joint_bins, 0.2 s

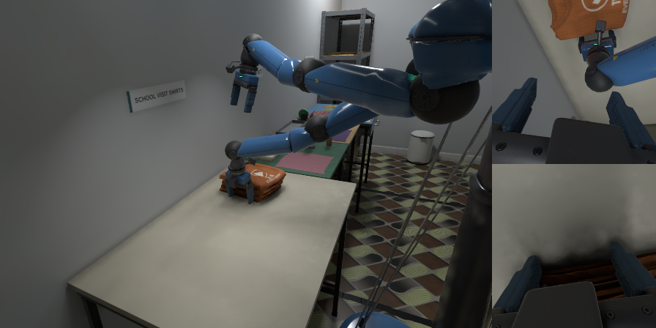R joints -15 54 27 -10 -82 -64, 683 -89 22, 2 -18 -98, 99 -15 5, 92. L joints -34 86 26 -13 -105 -92, 687 -133 397, 22 11 -97, -84 54 -12, 93. Torso joints 673. Base. Camera 166 894 619, 41 -83 -37, -90 -43 -3

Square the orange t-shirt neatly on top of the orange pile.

129 127 131 128 127 127 249 128 129 126 128 129 128 252 128 128 128 128
